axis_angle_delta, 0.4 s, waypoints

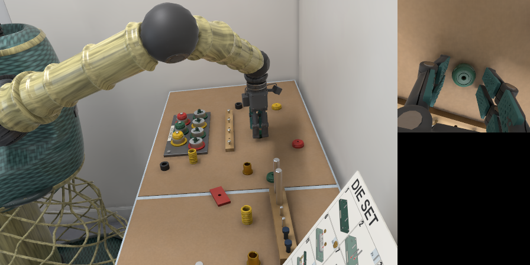R 784 -103 31, -1 0 -100, -17 -98 0, 54. Base. Camera 448 -1187 676, 10 87 -49, 97 -19 -13

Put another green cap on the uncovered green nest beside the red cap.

position: 0.0 0.0 -0.9; rotation: -0.05 -0.17 -0.98 0.6
base: 0.0 0.0 0.0
